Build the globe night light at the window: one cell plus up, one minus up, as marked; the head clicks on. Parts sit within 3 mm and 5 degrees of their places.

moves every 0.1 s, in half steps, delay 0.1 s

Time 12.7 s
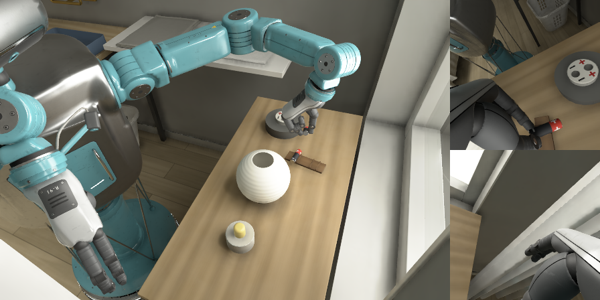C546 R446604303500600500553500416096t515488623i521606624m504606625e378584284 L540635397532595500595468494003t515468624i516443626m507455565e503592443

L489492525478482495500t501492498i501509498m500500499e477564542
L492490525482484497500t501491498i501510497e477536535
R500500500 L493488529482484497500t501494499i501506498e475534533
L491490530476480493500e470546535
L490492535474478493500m500500501e461550540
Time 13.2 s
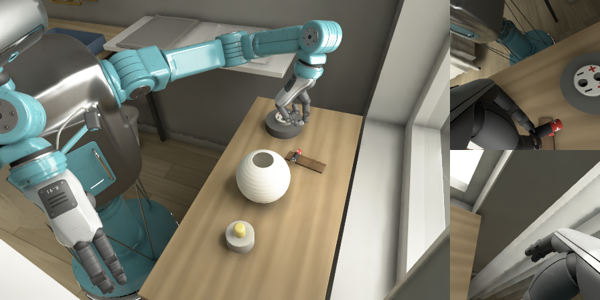C546 R446604303500600500553500415096t515488623i521606624m504606625e378584284 L538633402537592488593465513003t515468625i516444626m507455565e498604450

L488490539472476494500e458550537
L486492537472476494500e455548534
L490496535472478494500e453542534
L488498533471478493500e450532536
L488500533472478494500e444534536
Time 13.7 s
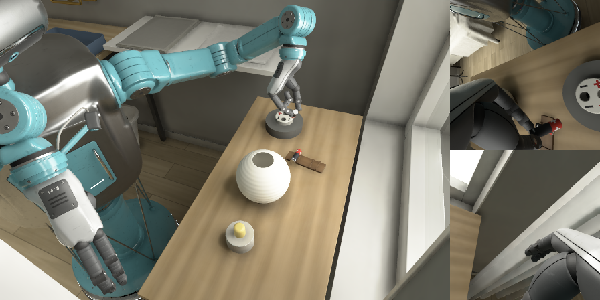C546 R446604303500600500553500415096t515488623i521606624m504606625e378584284 L535631412547584473583467544003t515468625i516444626m507455565e484618462

L488500533472478494500e443528534
L490502532472478494500e440528531
L489504530471476493500e436528529
L490506526471476493500e435532522
L490506526471478493500e441540510
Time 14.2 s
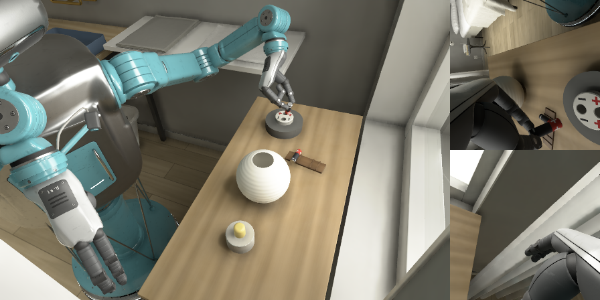C546 R446604303500600500553500415096t515488623i521606624m504606625e378584284 L533631419558573465571476566003t515468625i516444626m507455565e471624468

L491508523471478493500e445548499
L492510519471478493500
L493514516472478494500
L493516516472478494500
L495518512472478494500
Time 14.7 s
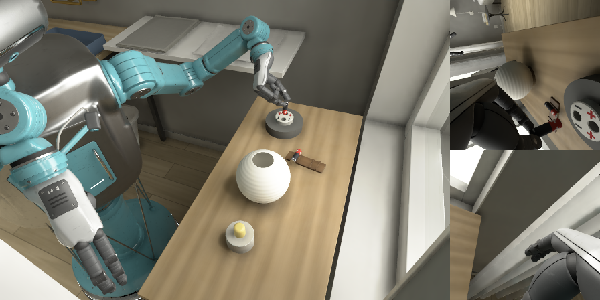C546 R446604303500600500553500415096t515488623i521606624m504606625e378584284 L531633424570559460555492583003t515468625i516444626m507455565e456636468

L496516508475482495500
L497512505483486496500
L498508504490492498500
hold
L500502500
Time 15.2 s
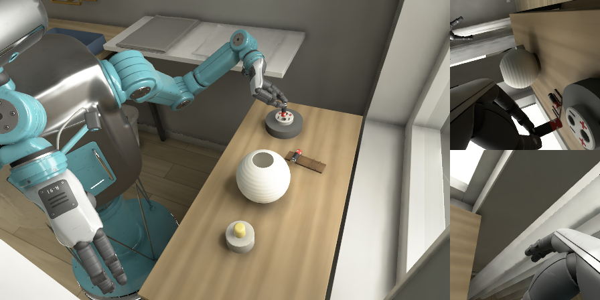C546 R446604303500600500553500415096t515488623i521606624m504606625e378584284 L530636426577550461543504590003t515468625i516444626m507455565e447646462

hold
hold
L500502500502498499500
L498506501504498499500
L498510501509500498500
L500514503510502497500
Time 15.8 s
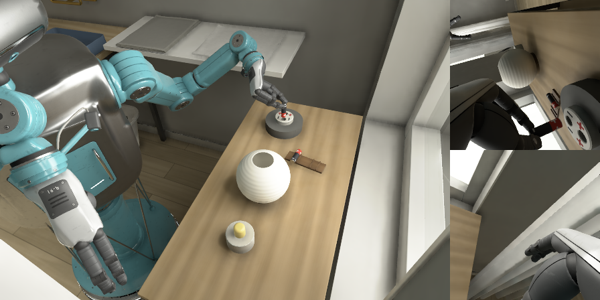C546 R446604303500600500553500415096t515488623i521606624m504606625e378584284 L530637427578550462542502590003t515468625i516444626m507455565e446646462

L501514502
L500512500
L500508500
L500506500502498499500
hold
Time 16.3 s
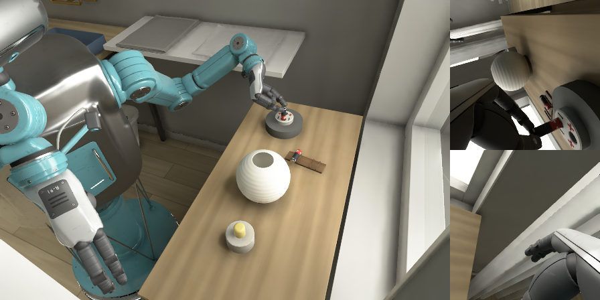C546 R446604303500600500553500415096t515488623i521606624m504606625e378584284 L530640427578551464543498590003t515468625i516444626m507455565e445647462

L500502500500500500500
hold
L500500500
hold
L500502500
L500508500
L500518500
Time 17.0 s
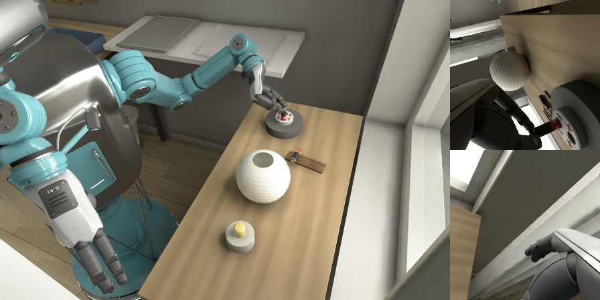C546 R446604303500600500553500415096t515488623i521606624m504606625e378584284 L530640427578551464543498590003t516468625i516444626m507455565e445647462

L500526500
L500528500
L500526500
L500520500
L500514500
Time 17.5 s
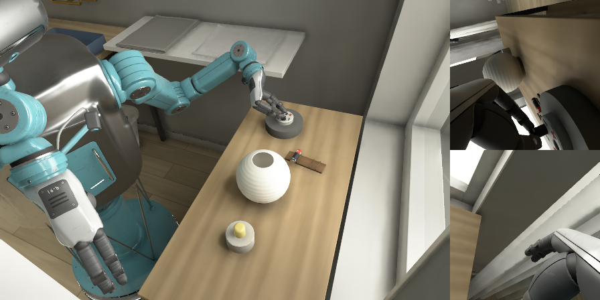C546 R446604303500600500553500415096t515488623i521606624m504606625e378584284 L530646427578551464543498590003t516468625i516444626m507455565e443649460

hold
hold
hold
L500502500t501497499i500503499
Lt501500500i500501500
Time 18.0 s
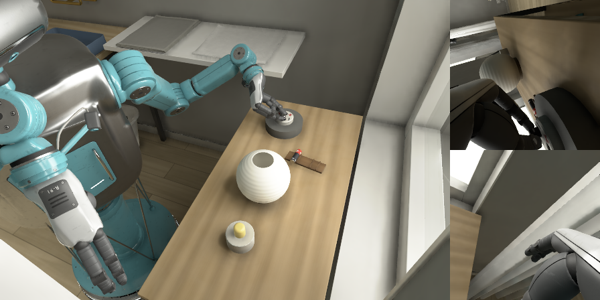C546 R446604303500600500553500415096t515488623i521606624m504606625e378584284 L530648427578551464543498590003t516468625i516444626m507455565e442650459

Lt500501500i500499500
Lt500502500i500498500
Lt500502500i500498500
Lt500503500i500497500
Lt500507500i499490500m500501503
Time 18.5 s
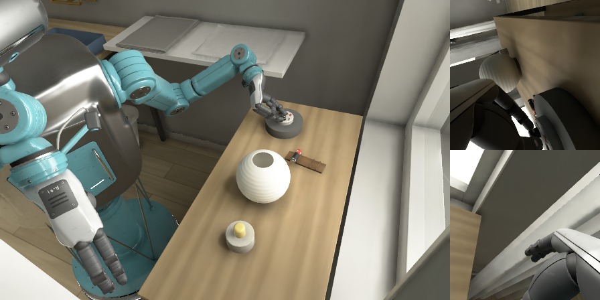C546 R446604303500600500553500415096t515488623i521606624m504606625e378584284 L530648427578551464543498590007t515471625i516441626m507455566e442650459

Lt500507500i499489500m500501505
L500496500t500501500i499496500m500499504
L500488500t500503500i500495500m500499504
L499476498500500503500t500507500i500492500m500500502
L499464498499498506500t500507499m499500502
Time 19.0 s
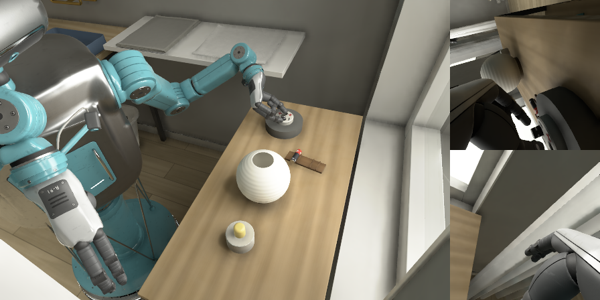C546 R446604303500600500553500415096t515488623i521606624m504606625e378584284 L530646427578551464543498590020t515478625i515430626m507455572e443649460

L500462497498492510500m499500502
L503466495496486517500m500500502
L504474492493484524500
L505480491492480528500m500501501
L507484486491478530500
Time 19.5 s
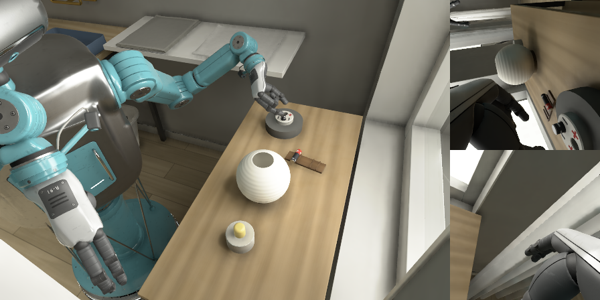C546 R446604303500600500553500415096t515488623i521606624m504606625e378584284 L531639426573561470533507594027t515482624i515424626m506456574e446645463

L507488484491480530500
L509492482491480530500
L508494481493478532500
L509496477491478530500
L511496475491480530500
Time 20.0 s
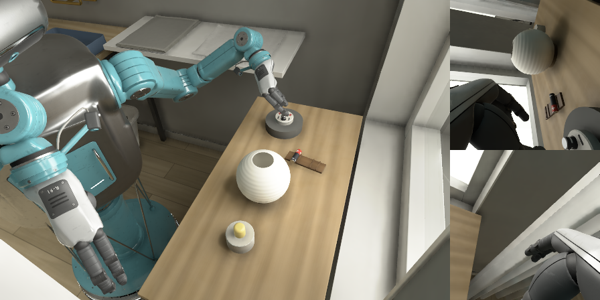C546 R446604303500600500553500415096t515488623i521606624m504606625e378584284 L532637421559578478510520597027t515483624i515424626m506457574e451641466

L511498475491480530500
L511500475491478530500
L512504474491478530500
L512506474491478530500
L511506473491480530500
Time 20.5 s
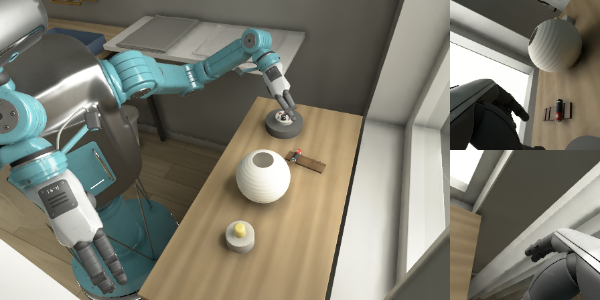C546 R446604303500600500553500415096t515488623i521606624m504606625e378584284 L535637415539590480484527595027t515483624i515424626m506457574e457637467

L511506473491480530500
L512508474491478530500
L512510474491478530500
L512512474491478530500
L512512477491480530500
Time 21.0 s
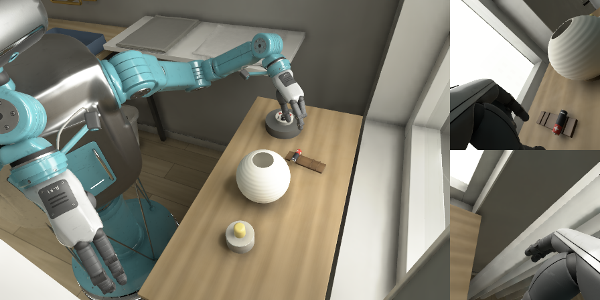C546 R446604303500600500553500415096t515488623i521606624m504606625e378584284 L537640408516596478459527587027t515483624i515424626m506457574e464633467

L512512477491480530500
L512514480491478530500e520484499
L510516481491478530500
L509516482491480530500
L509516485491480530500
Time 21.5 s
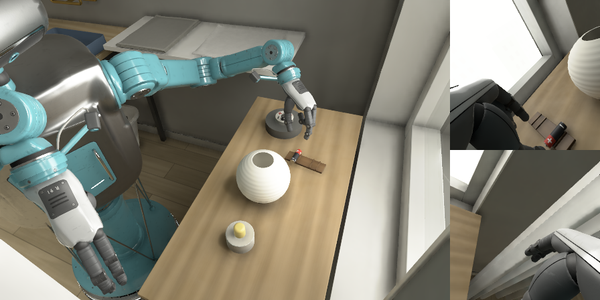C546 R446604303500600500553500415096t515488623i521606624m504606625e378584284 L539644402494596472436518575027t515483624i515424626m506457574e470630466

L507518489493478529500
L506518492493478529500
L506518495492480528500
L505514496493484524500
L503510497496488517500
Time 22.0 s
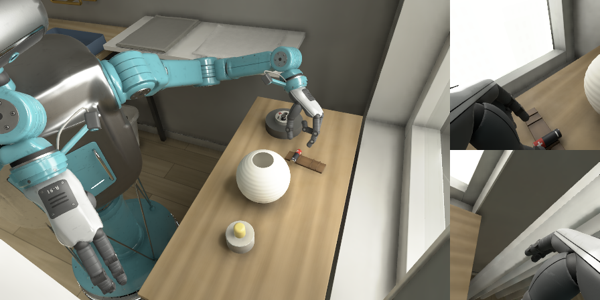C546 R446604303500600500553500415096t515488623i521606624m504606625e378584284 L540648399475589462421504561027t515483624i515424626m506457574e473629464

L502506499498494510500
hold
hold
hold
L500506500500498500500t500495500i500507499
L500514500
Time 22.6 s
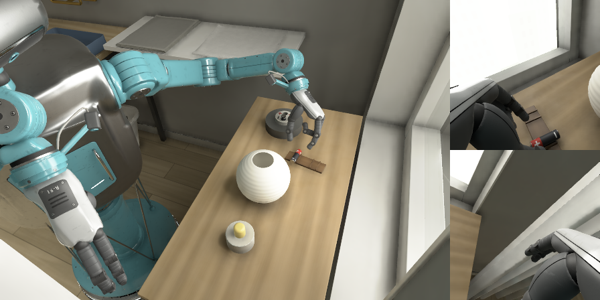C546 R446604303500600500553500415096t515488623i521606624m504606625e378584284 L540649399471587459418500558027t515482624i515424626m506457574e474629464

L501524502i500506500
L501532502499498498500t500497500i500504500
L500530500t500497500i500505500
L500524500i500506500
L500516500t500497501i500505500
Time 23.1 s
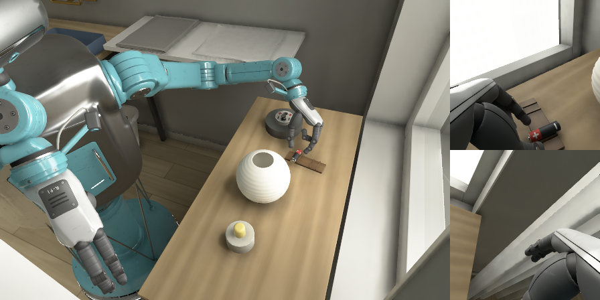C546 R446604303500600500553500415096t515488623i521606624m504606625e378584284 L541656399472586458417500556016t516476624i515433625m506457574e472631464

L500510500t500497501i500505500
Lt499496500i500506500
Lt499494500i500506500
Lt500494500i501506500
Lt500495500i501506500
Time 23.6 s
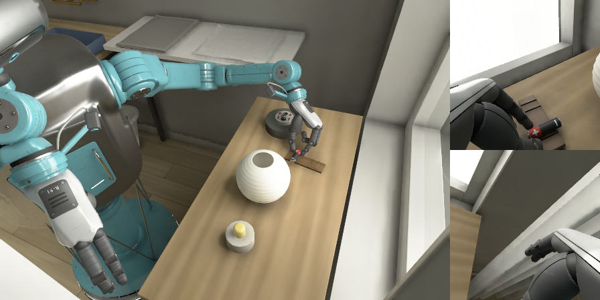C546 R446604303500600500553500415096t515488623i521606624m504606625e378584284 L541658399472586458417500556007t515471625i516442626m506457574e471632463

Lt500494500i501506500
Lt500496499i500505498
L500502500t501492497i501509496m500500498
Lt501488496i502513494m500500497
Lt501487496m500500497
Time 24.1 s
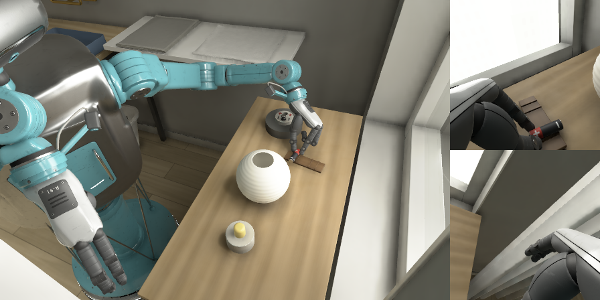C546 R446604303500600500553500415096t515488623i521606624m504606625e378584284 L541657399472586458417500556003t515469625i516445626m506457573e471632463

Lt501485496i502513495m500500497
Lm500500497
Lm500500497
hold
L501494502503500500500m500500497
L500478503504500499500
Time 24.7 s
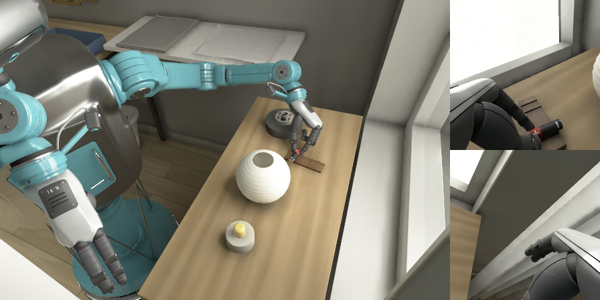C546 R446604303500600500553500415096t515488623i521606624m504606625e378584284 L541657399472586458417500556002t515468625i516445626m506456568e471632463

L498460504509498495500
L496444508516496492500m500500497
L495440512524494488500
L494446515531494485500
L494454518534494485500t502487496m500499498
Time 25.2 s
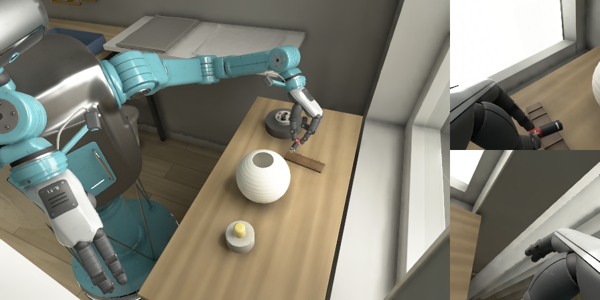C546 R446604303500600500553500415096t515488623i521606624m504606625e378584284 L540647401478592468416498554002t514467624i516445626m506456564e473627466

L494458521534494485500
L493464524536492484500
L493468526536492484500
L493472529536494484500
L493476529534494485500
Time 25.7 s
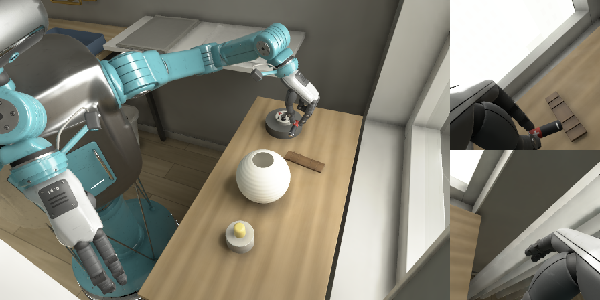C546 R446604303500600500553500415096t515488623i521606624m504606625e378584284 L539637408493600499412495547002t514467624i516445626m506455563e476618468

L493482529534492485500
L491486530536492484500e504474505
L493488532536494484500e501474507
L494492531536494484500
L493498529536494484500
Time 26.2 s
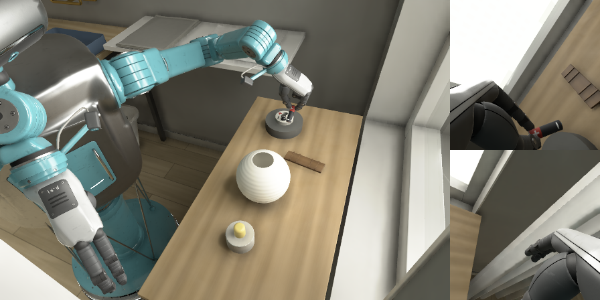C546 R446604303500600500553500415096t515488623i521606624m504606625e378584284 L538632418507595530408494539002t515467624i516445626m506455563e477612469

L493502526534492485500
L493504526534492485500
L495508525536492484500
L495512522536494484500
Re500500500 L495514519536494484500e512498493
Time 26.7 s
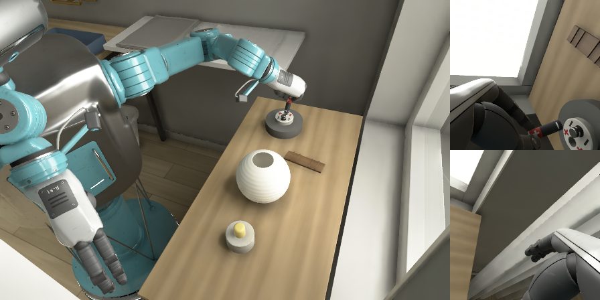C546 R446604303500600500553500415096t515488623i521606624m504606625e378584284 L536632426517579559405497531002t515467624i516445626m506455563e477608470

L497518515534494485500e514508486
L496522511533492486500t503486496e519508485
L498522507528494487500e518502488
L498518504521496491500e515502487
L500512503512498495500
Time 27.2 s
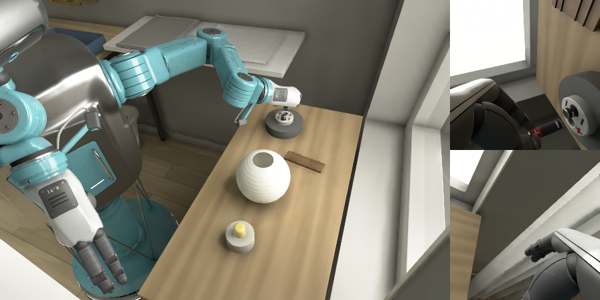C546 R446604303500600500553500415096t515488623i521606624m504606625e378584284 L535636431522555581403501525002t515467625i516445626m506455563e481608467

hold
hold
hold
L500502500498500501500
L500504500497500503500
L500508500495500504500
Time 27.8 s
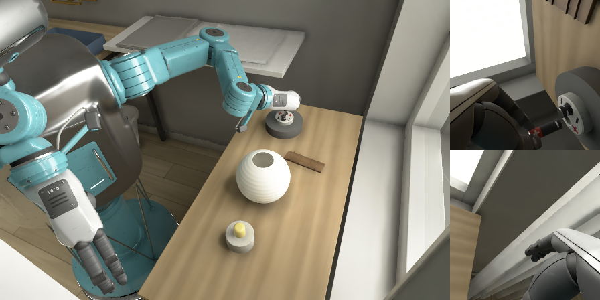C546 R446604303500600500553500415096t515488623i521606624m504606625e378584284 L535637431522551583403502525002t515467625i516445626m506455563e482608467

L499512498495500504500
L500512500
L500510500
L500508500
L500506500
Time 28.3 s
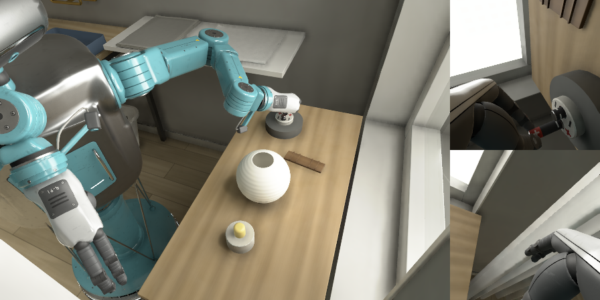C546 R446604303500600500553500415096t515488623i521606624m504606625e378584284 L535640431521553582403500525002t515467625i516445626m506455563e481609467

hold
hold
hold
L500506500
L500512500
L500520500
